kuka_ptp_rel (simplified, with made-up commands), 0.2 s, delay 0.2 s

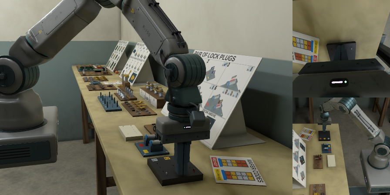R joints 22 45 -33 95 32 50 21, 449 -383 32, 1 1 -100, -100 -1 -1, 0. Torso joints 502. Camera 205 -948 331, 27 94 -22, 96 -27 0

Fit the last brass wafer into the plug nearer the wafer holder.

PTP_REL {A1 -0.56, A2 -1.23, A3 -0.61, A4 0.04, A5 -0.76, A6 1.11, A7 0.61}
GRIP(0.0)
